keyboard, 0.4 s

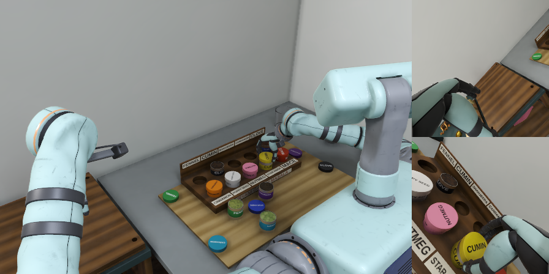R 210 730 1057, 0 100 0, -67 0 74, 46, tips 12 10 105, 17 69 105, 3 69 105. L -248 426 499, 0 100 0, 60 0 -80, 81, tips 13 10 103, 18 -89 104, 3 -90 105. Base. Camera 810, -1 52 85, 100 2 0

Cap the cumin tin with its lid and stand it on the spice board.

R> f19 x15 L> s1
